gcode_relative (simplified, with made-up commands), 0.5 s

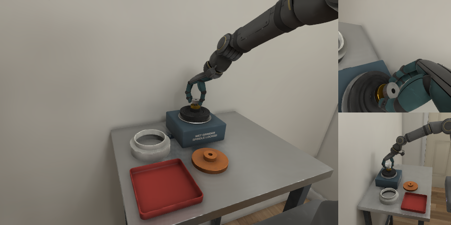R 592 -48 134, -2 -1 -100, 92 39 -2, 31, tips 15 17 104, 19 61 105, 4 62 105. Base. Camera 25 270 374, 85 -33 -41, -35 -94 2

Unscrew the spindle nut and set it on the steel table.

G91 G1 X0.0 Y0.5 Z0.6 A0.1 B-0.3 C-52.0 S34.4
M100 (thumb) -2.3 -1.0 -0.4
M100 (index) -1.0 2.4 0.0
M100 (middle) 0.0 2.0 1.0
